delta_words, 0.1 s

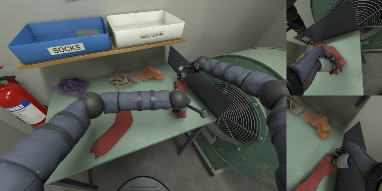R 249 524 598, 0 100 0, -27 0 96, 0, tips 16 41 125, 23 53 126, 2 48 125, -12 47 122, -28 49 109. L 200 524 345, 0 100 0, -61 0 -79, 0, tips 15 -40 126, 22 -54 127, 4 -52 125, -12 -47 122, -27 -49 109. Base. Head 0 49. Camera 1400, 0 75 66, 100 0 0

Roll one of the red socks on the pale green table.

R left 6 up 24 near 2 tipaway 0t505539478i496478489m502489494r500500500l500500500 L left 7 up 24 near 3 tipaway 0t505458477i497524488m501510495r500499500l500499500 B500500500 E501499
